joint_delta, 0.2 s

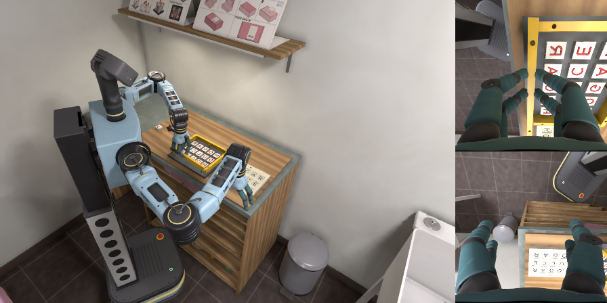R joints 100 82 -92 120 -85 97 97, 392 -344 163, 0 0 -100, -50 86 0, 112, tips 19 -66 131, 19 66 131, -19 66 131, -19 -66 131. L joints 91 41 -98 132 -93 83 117, 318 87 82, -2 -1 -100, 90 44 -2, 6, tips 18 11 130, 19 -10 130, -19 -11 130, -19 11 131. Torso joints 709. Base. Camera 26 -937 967, 37 68 -64, 90 -44 5

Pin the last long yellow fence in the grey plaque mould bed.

R500500500500500500500500t500500500i500500500m500500500r500500500 L496500498501496496501494t500484492i500528483m500528483r500471482
